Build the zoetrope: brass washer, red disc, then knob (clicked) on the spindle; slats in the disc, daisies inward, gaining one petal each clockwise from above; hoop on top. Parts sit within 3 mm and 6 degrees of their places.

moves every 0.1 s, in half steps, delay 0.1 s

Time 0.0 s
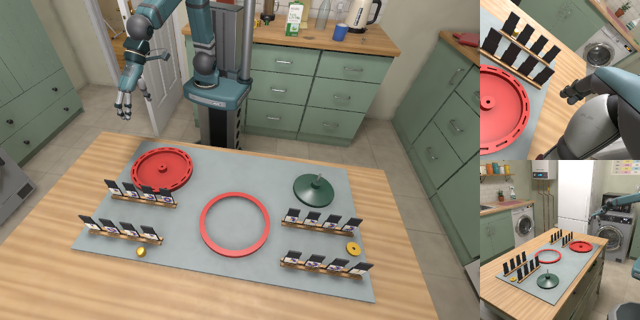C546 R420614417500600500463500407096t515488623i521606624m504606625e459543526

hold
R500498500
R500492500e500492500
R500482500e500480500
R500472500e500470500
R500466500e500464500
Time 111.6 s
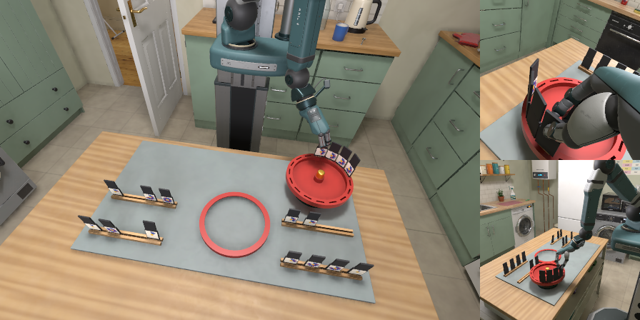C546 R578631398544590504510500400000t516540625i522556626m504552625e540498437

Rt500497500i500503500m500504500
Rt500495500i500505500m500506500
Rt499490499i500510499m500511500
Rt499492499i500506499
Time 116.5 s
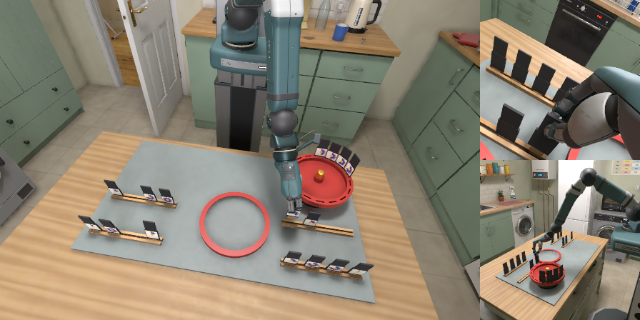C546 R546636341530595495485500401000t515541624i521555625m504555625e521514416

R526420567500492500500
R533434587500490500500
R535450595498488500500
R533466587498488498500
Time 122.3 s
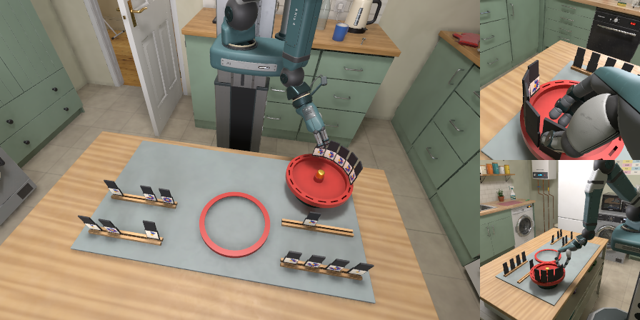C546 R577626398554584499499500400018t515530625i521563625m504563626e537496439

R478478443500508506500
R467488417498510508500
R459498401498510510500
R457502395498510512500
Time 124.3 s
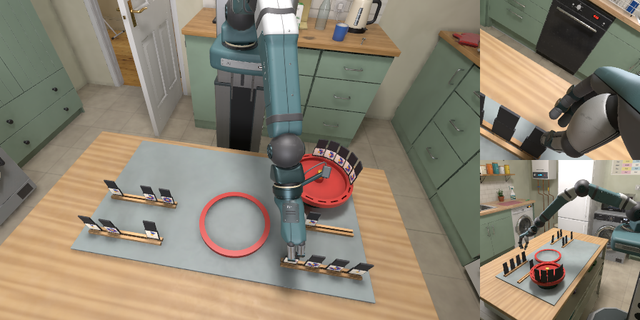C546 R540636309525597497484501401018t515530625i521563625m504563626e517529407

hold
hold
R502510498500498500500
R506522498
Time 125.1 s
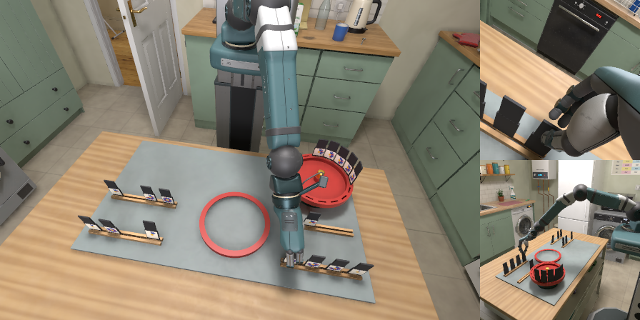C546 R541644308525597497485500401013t515533625i521561625m504561626e518535405

R500514500t500506500i500495500m500494500
Rt500505500i500495500m500494500
Rt500506500i500495500m500494500
R498496500t500502499i500495500m500499499
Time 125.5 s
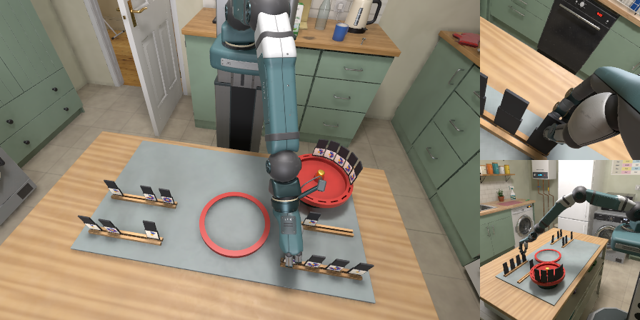C546 R541646308525597496485500401001t515539625i521555626m504554627e518538405

R498482500t501504498i500499499m501497498
R500460502t501509497i500497498m501496498
R502434512t501513496i500495497m501495498
R507416526500498500500t501514495i499493497
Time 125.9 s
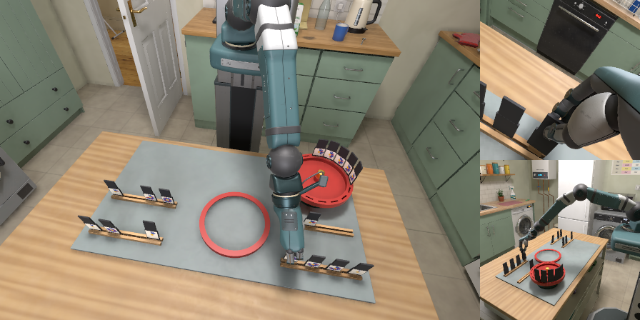C546 R541638309525597496484500401000t515540625i521555625m504554626e518531407

R514416550498496500500t501513496m500495498
R520424571498494500500
R525440589500492500500t501512496
R529454601500492500500
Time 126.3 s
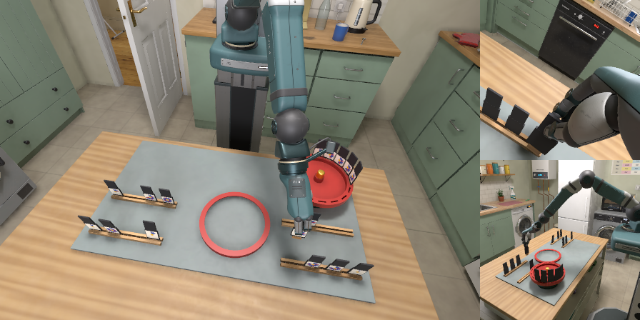C546 R544624320525597495488498401000t515540625i520555625m504553626e518516413

R531468607500490500500
R534476611500490500500
R534484611502488500500
R536486613502488500500
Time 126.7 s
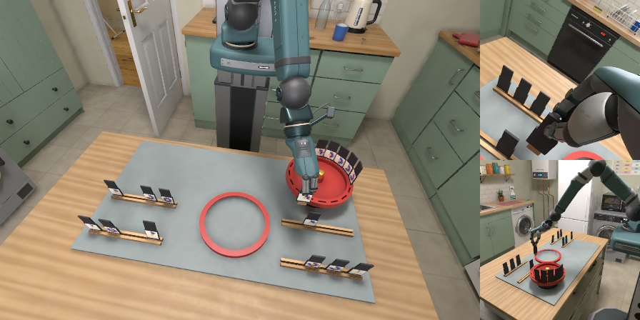C546 R550617343526597496494497400000t515540625i520555625m504553626e520501426

R536486613500486500500
R536488613500486500500
R536488613500484500500
R536488613500484500500
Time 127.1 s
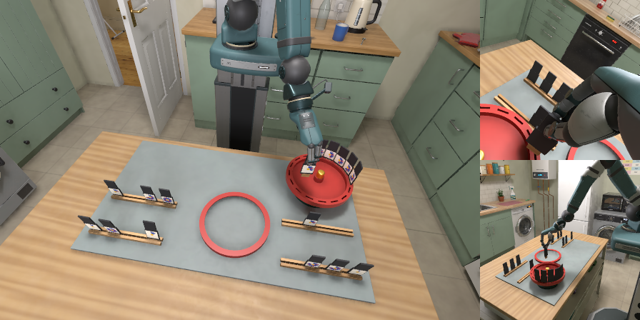C546 R557614366526597498504496400000t515540625i520555625m504553626e522491437

R536492615500482500500
R536496613500482498500
R533502603500482498500
R529512585502484500500
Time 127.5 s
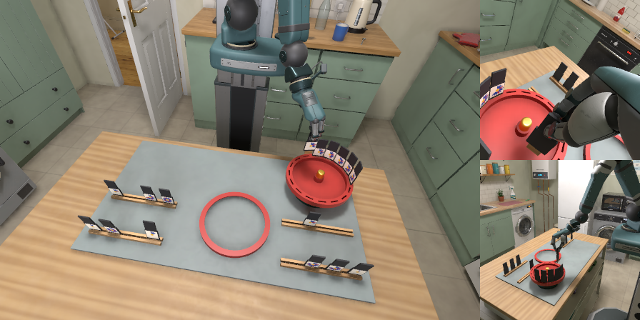C546 R564613392527596500518495402000t515540625i520555625m504553626e524484450

R520530555502490500500
R511544526
R506548510500498500500
R504542502t500512496i500493498
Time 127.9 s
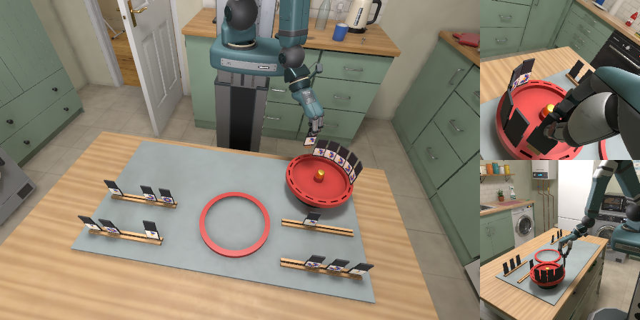C546 R566619399527596502523496403000t515540625i520555625m504553626e527486448

R502524502500500500500
hold
R500500500
hold
R500502500
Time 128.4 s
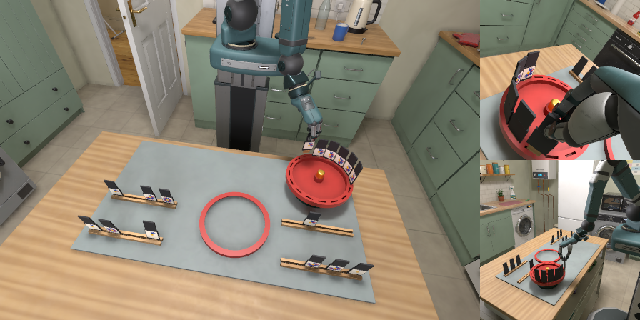C546 R566624399527596502523495403000t515540625i521555626m504553626e531490443

R504506500494494500500
R508510500488488502500
R508512500490490502500
R504512500
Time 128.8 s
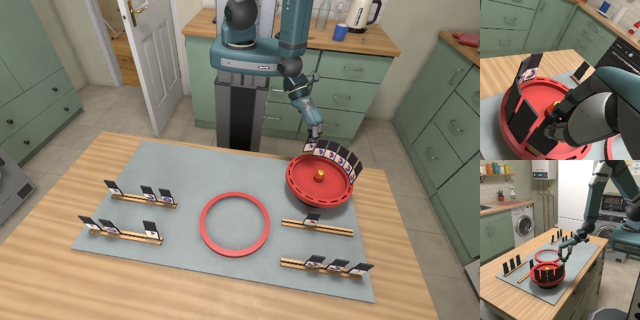C546 R567625399525597498528491404000t515540625i521555626m504553626e532491442

R500512502
R500510500
R500510500
R500510500
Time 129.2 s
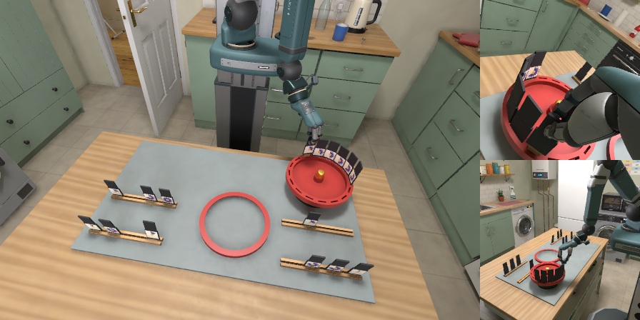C546 R567628399525597498529490405000t515540625i521555626m504554626e534494439

hold
hold
hold
R500506500
R502512500500502498500
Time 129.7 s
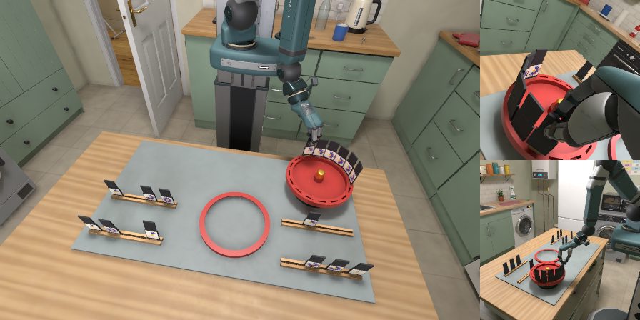C546 R567629399525597498529490405000t515540625i521555626m504554626e535494439

R506510500502504496500
R510504502504506494500
R514500502506510490500
R518500501508512488500
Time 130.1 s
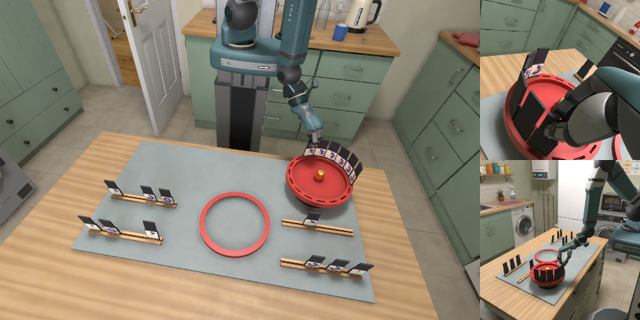C546 R569630399528596498526491404000t515540625i521555626m504553626e536496437

R524502499509514484500
R528502497511518480500
R528500497511518478500
R524500497509516480500
